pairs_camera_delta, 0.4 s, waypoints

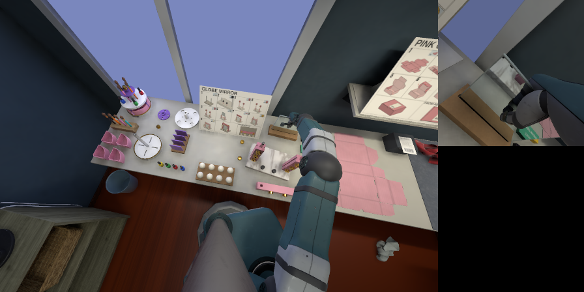R 445 -133 930, 10 42 90, 27 -89 38, 2, tips 15 36 125, 24 53 126, 6 53 126. Base. Head 80 67. Camera 913, 0 -39 -92

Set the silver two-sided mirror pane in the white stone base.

position x=+1 y=-6 z=-14 rotation rx=+0.2 ry=+0.2 rz=-0.5 grip=-2 thumb thumb_x=+1 thumb_y=+12 thumb_z=-5 index index_x=-1 index_y=-6 index_z=-3 middle middle_x=-1 middle_y=-6 middle_z=-3 | base forward=+0 left=+0 turn_left=+0.0 | head pan=-0.1 tilt=+0.0
